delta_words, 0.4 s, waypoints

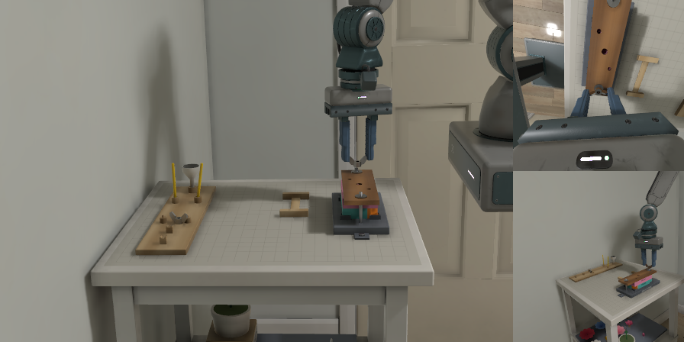R 169 329 1289, -1 100 0, -99 -1 -15, 33. Base. Camera 1242, -1 26 96, 100 4 0

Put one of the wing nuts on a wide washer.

R down 4 close 5 B500500500
